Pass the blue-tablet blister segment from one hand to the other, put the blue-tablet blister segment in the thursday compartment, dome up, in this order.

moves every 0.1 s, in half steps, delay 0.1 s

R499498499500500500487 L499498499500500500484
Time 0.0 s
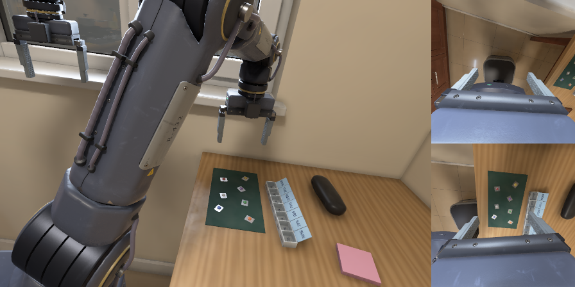C528 R523570385500600500599500510110e493493315 L406543391500600500599500510110e363494326

R499500496501506501500 L511504495499508499500
R500502492501514504475 L534514489499520496469
R503504489503522506500 L554520484497530494500
R504506487501528507468 L563524481497536491475
R504508485501530510500 L565526481497538491500
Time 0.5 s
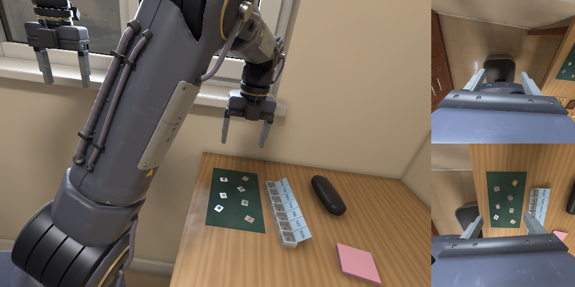C528 R524571384497600501600503499083e493493315 L414546389503600498600497495072e365495328

R504508485501530510484 L564526483497538491483
R503506486500530508500 L567524483499538490500
R503506486500530508488 L565524481497536489483
R503506486500528508500 L565526481499536490500
R504506487500530508488 L565526481499538490483
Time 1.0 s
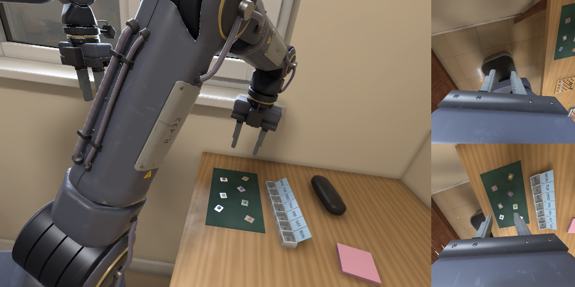C528 R525574380489599503595511472048e493493314 L432553385510599493592489462033e370498332

R504506487498530510500 L565526481500538489500
R504508485498528510500 L564526483500536489500
R503508486498528510500 L567526483502538487500
R503506486498530510500 L565526481502538487500
R503506486497530508500 L564526483502536487500
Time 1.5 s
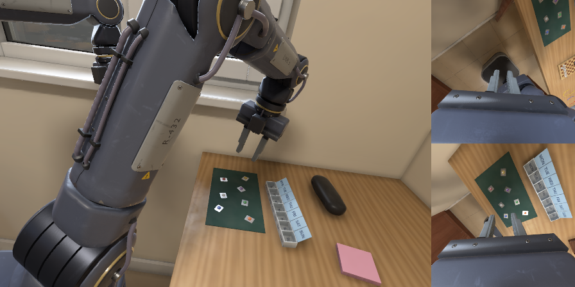C528 R527576378482598506585518450035e493493314 L448560381515598490574482436017e378503337

R504506485496530510500 L565528481502536487500
R504506487497528511500 L564528483504536487500
R504506487497528511500 L564528483504536487500
R503506486496528510500 L564528483503536486500
R503506486494528511500 L564530483504536485500
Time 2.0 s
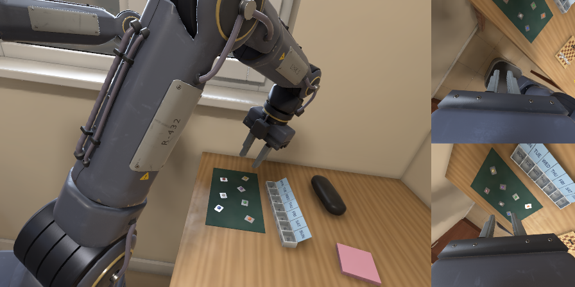C528 R528578374474596509565524427035e494494314 L467568376522596485544476413017e387509342

R503506486494528511500 L563530481506536486500
R504506485494528511500 L564530483506536486500
R504508485494528511500 L563530481506534486500
R504506487493528510500 L561530482507534485500
R503506486493528510500 L563532481507536485500
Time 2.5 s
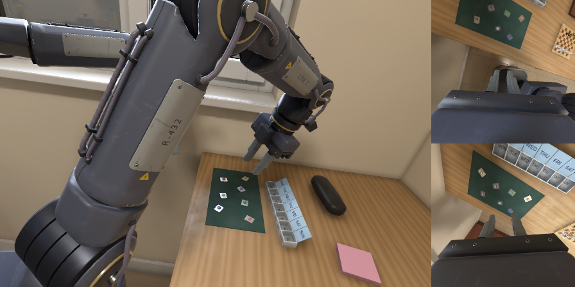C528 R530580372468594510544525414035e495495315 L482576373528594481515477404017e397518345

R504506487494526511500 L561534482507534485500
R503506486493528513500 L561536482509534483500
R504506485490528513500 L560536484509534483500
R503506486491526511500 L557536481509534483500
R504506487491526511500 L555542482509534483500
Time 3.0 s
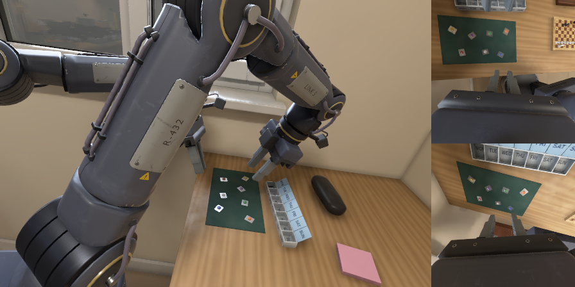C528 R531582368460591513516520403035e497496317 L500586368535591477477485404017e408530346

R503506486490526513500 L553542482509532483500
R504506485490526513500 L550546485510532482500
R504506487491524511500 L540546486509530483500
R503504489493522510500 L526542489509524486500
R502502493494514506500 L513526493506514492500
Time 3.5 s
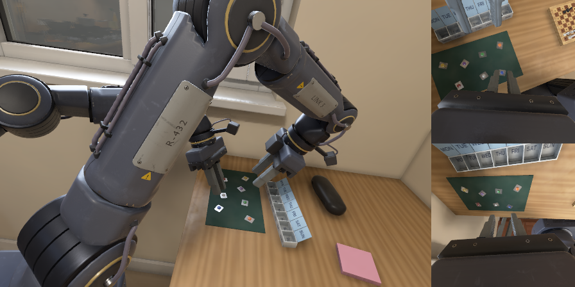C528 R533585365454587515491513401035e499497319 L513598365541587473449497414017e418543345

R499500496497506503500
L500502497501502499500
hold
hold
hold
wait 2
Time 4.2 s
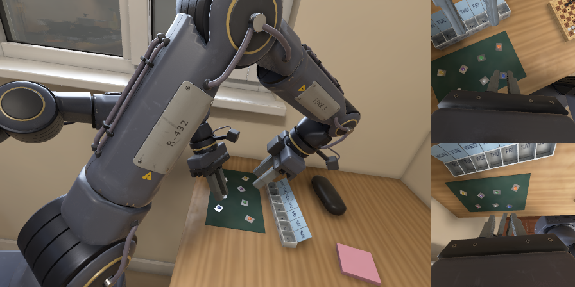C528 R533585365453587515487510401035e500498320 L514601364542587473445500416017e419546345

hold
R497496497 L496496496
hold
R496496496 L494496497
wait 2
L499502496
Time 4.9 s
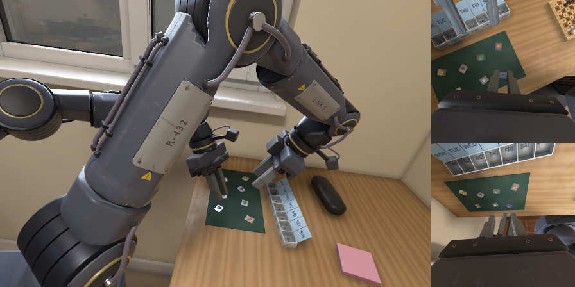C528 R533585364453587515487510401035e500498320 L514600364542587473445500416017e418545346

L500516494
L502532493
L502540493
L500536494
L497524497499500499500
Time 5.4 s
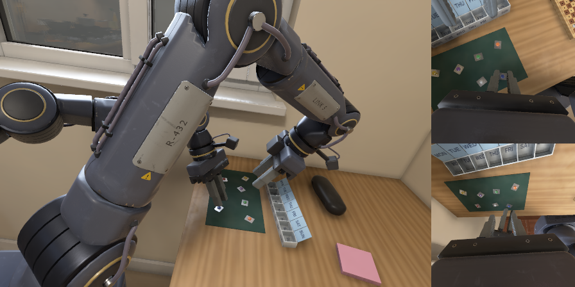C528 R533585364453587515487510401035e500498320 L514606363542587473445500416017e418547346

L497514497
L499506499
hold
hold
hold
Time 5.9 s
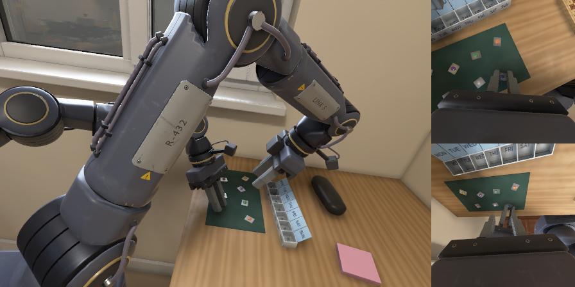C528 R532585364453587515487510401035e500498320 L514609363542586472445500416017e418549347

hold
L499502499501500501497
hold
hold
L497502497500500500497
hold
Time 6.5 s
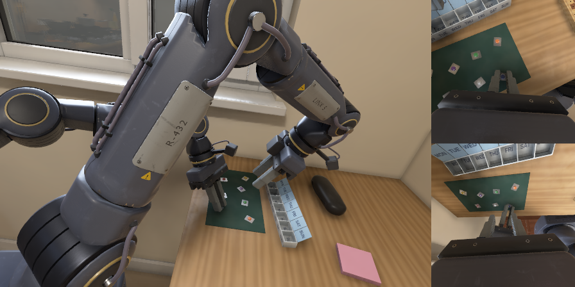C528 R533585364453587515487510401035e500498320 L514609363542587473445500416012e419549347

hold
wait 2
R500494497500502500496 L500490497500496494500
R499492496 L501476499499492490500
R493490496500502500500 L504464499496486482500
R489494497499502501500 L507460499496484476500
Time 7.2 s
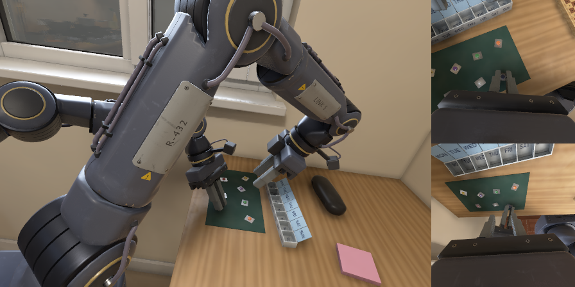C528 R533584364453587516486510402035e499498319 L515608363546585473448501415012e416546348

R489498500500504503500 L507458502496482473500
R489500500 L508454503495480472500
R490500498500502500500 L511456503493482470500
R489500500499502501500 L514454503493482470500
R490502501 L515458504493482470500
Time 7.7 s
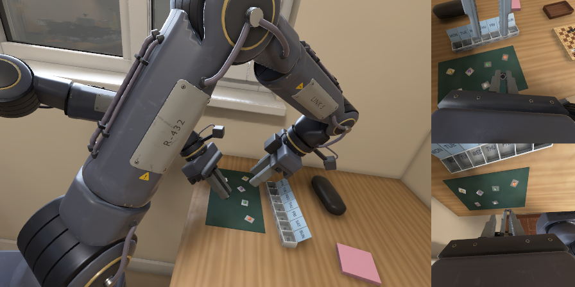C528 R530584364452586517483510402031e499497318 L517597364568570479463508407012e404538354

R492502500500502500500 L515458504493482473500
R493502498500504500500 L514464506492486474500
R493500498 L513468504495488477500
R493502498 L507482504497492486500
R493500498500502500500
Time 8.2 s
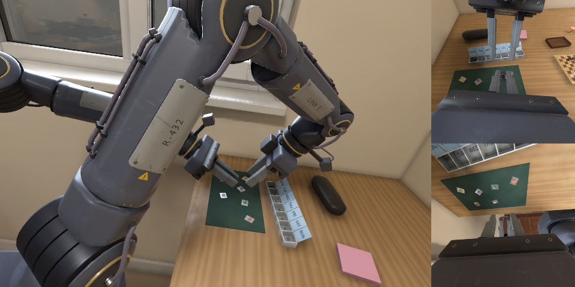C528 R529585365452586517481509402031e498496318 L521588366585551486479509403012e397538358

hold
R497498500
hold
hold
hold
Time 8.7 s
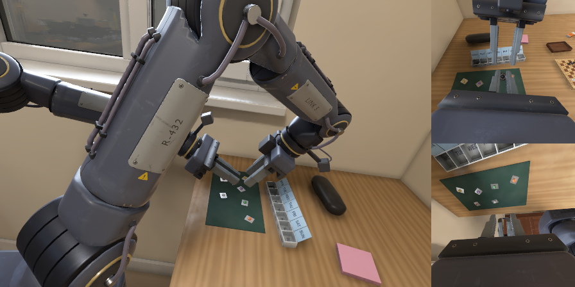C528 R528585365452586518480509402031e498496318 L522587366586549487480509402012e397538359

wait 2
R489510500
R480520500501500501500
R479522501
R484516501
R489508500
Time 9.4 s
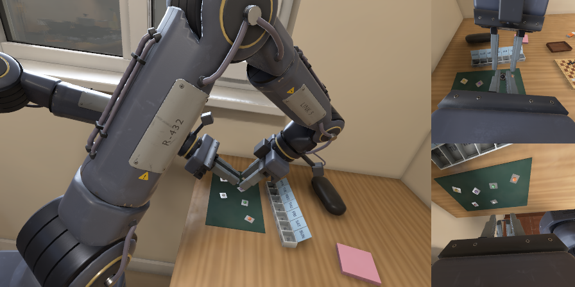C528 R525588365451586518480509402031e498496318 L522587366586549487480509402012e397538359

hold
hold
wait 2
R499498499501500499497
R499498499501498499496
hold
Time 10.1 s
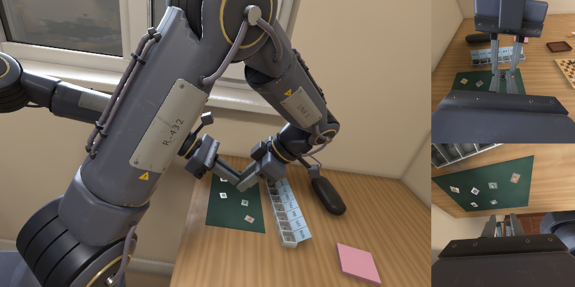C528 R524590366452586518480510402030e498496318 L522587366586549487480509402012e397538359

R499498499500500500497
hold
R497498497500500500497
hold
R497498497500500500497
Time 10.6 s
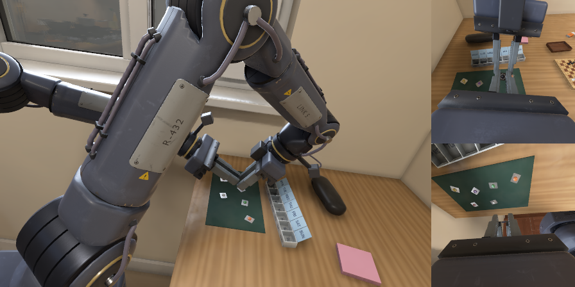C528 R524590366452586518481510402022e498496318 L522587366586549487480509402012e397538359

hold
hold
R497498497500500500496
R497498497500500500509
hold
hold
hold
hold
L500498497500500500508
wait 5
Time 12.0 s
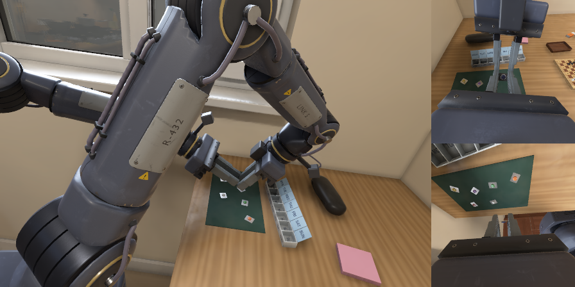C528 R524590366452586518480509402022e498496318 L522587366586549487480509402020e397538359

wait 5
L500500497
hold
hold
hold
R501496499 L479490498500500500526
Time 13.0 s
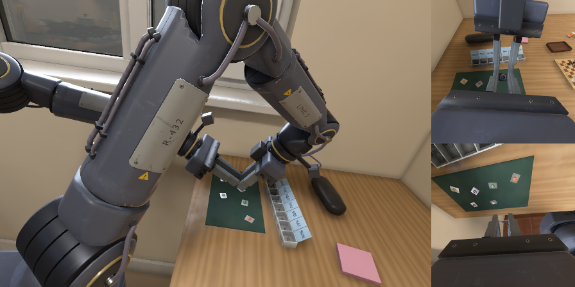C528 R524590366452586518480509402022e498496318 L522587366586549487480509402020e397538359

R509496497 L459482501
R520490495500498494500 L439474501
R533484496499496487500 L429474496
R548484498496494479500 L424476493
R559492501493492470500 L422480492
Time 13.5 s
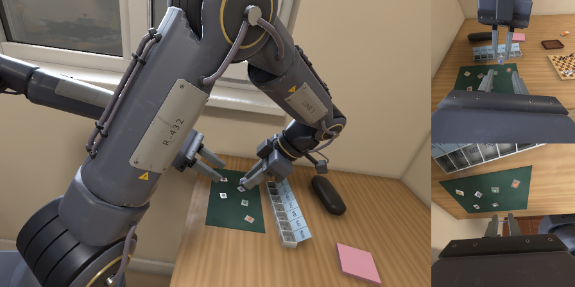C528 R529588365456588516483510402022e498496318 L509582366586549487481509402046e386533361

R565502501491492467500 L431486492
R566510502492492466500 L439488492
R568518504492490466500 L452492491
R564524505492490466500 L465492492
R555532502492490469500 L479494495
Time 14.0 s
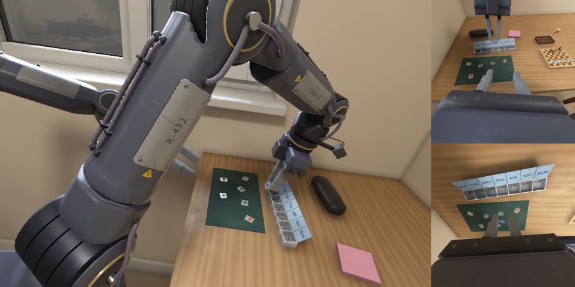C528 R546590366482598507493506400022e499498321 L494579364586549487481509402046e370527361

R544536502492490472500
R528536500493494479500
R513532499495496486500
R504518496497498491500
R500506497
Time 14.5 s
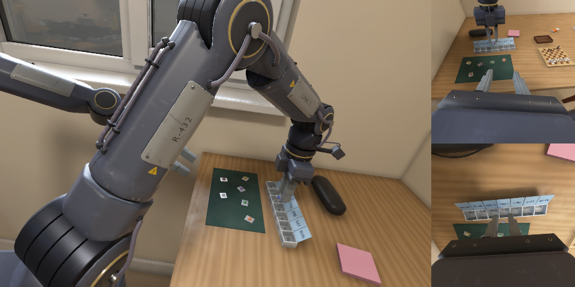C528 R555599367501600500500500400022e500500327 L492579364586549487480509402046e368526361

R499498499
hold
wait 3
R500508494500500500509
R500518492501500501500
R500526492
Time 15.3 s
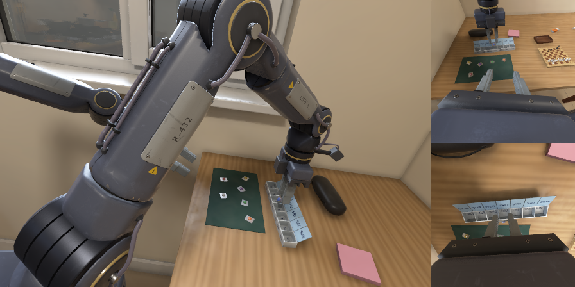C528 R555601367501600500500500400022e500500327 L492579364586549487480509402046e368526361

R499526496
R497520497
R499512499499500501500
R499504499
hold
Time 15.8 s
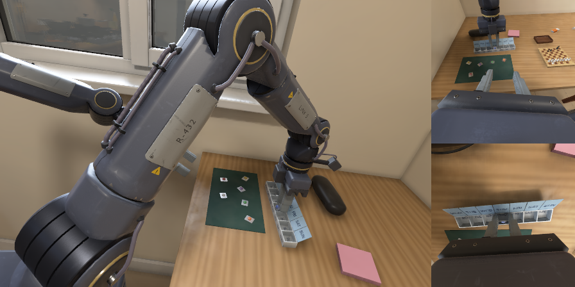C528 R555606366500600500500500400022e502502330 L492579364586549487480509402046e368526361

hold
hold
R499498499500500500510
R499498499500500500505
hold
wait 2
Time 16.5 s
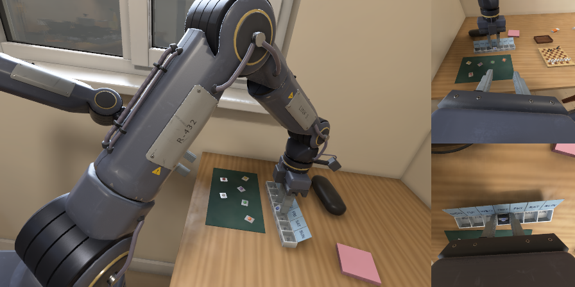C528 R555606366500600500500500400030e502503330 L492579364586549487480509402046e368526361

hold
R497486497
R497466497
R494444494501500499518
R487428490
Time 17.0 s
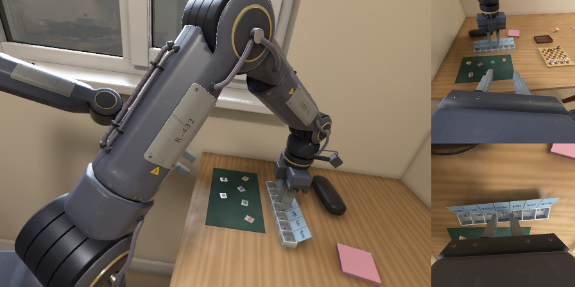C528 R555602366500600500500500400027e501502329 L492579364586549487480509402046e368526361

R480422486
R478430486
R483450488
R490478493
hold
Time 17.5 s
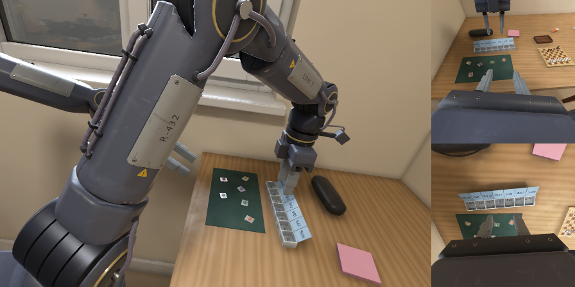C528 R551586363501600500500500400045e495495319 L492579364586549487480509402046e368526361

hold
hold
R499498499
hold
hold
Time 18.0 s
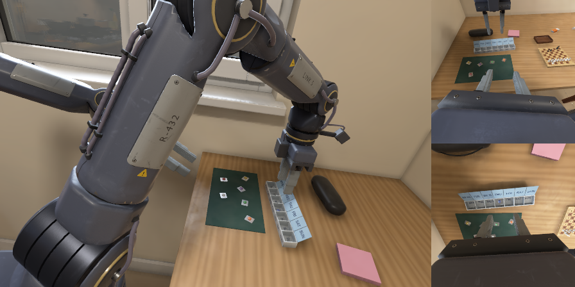C528 R551586363500600500500500400045e495495318 L492579364586549487480509402046e368526361

hold
hold
hold
hold
hold
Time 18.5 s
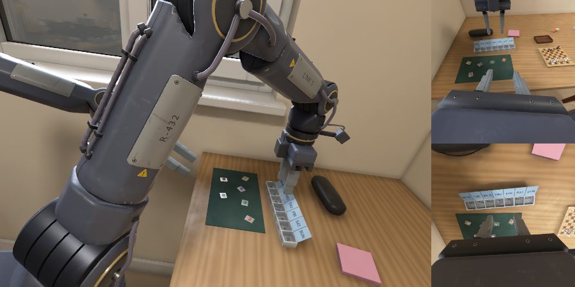C528 R551586363500600500500500400045e495495318 L492579364586549487480509402046e368526361

done
